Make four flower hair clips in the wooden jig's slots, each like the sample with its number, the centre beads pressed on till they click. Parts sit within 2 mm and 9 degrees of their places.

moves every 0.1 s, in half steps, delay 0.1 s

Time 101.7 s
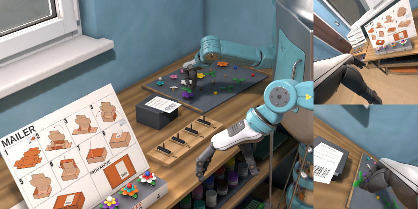C529 R521718659500600501447499585000t515538625i516559626m507545564e600691659 L534672471500600499600500502096t515512623i521394624m504394625e625610444

R461478395500470500500e448508470
R462480394498470499500e448506463
R462482394498472499500e448504456
R462482394500472500500e447500453
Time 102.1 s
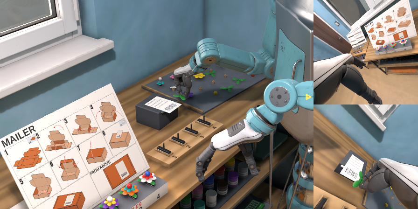C529 R512713634500600502428499570000t515538625i516559626m507545564e589692651 L534672471500600499600500502096t515512623i521394624m504394625e625610444

R464480395500470500500e448498451
R464480395499470502500e449494450
R464482395497470501500e449492450
R464494399498472499500e455488451
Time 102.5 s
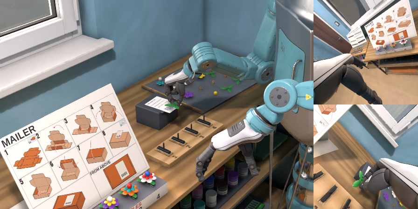C529 R505709612500600502415499553000t515538625i516559626m507545564e578691641 L534672471500600499600500502096t515512623i521394624m504394625e625610444

R466514406500472500500
R474544427500474500500
R485576457499480502500e499500509
R495582482497488501500e497500534
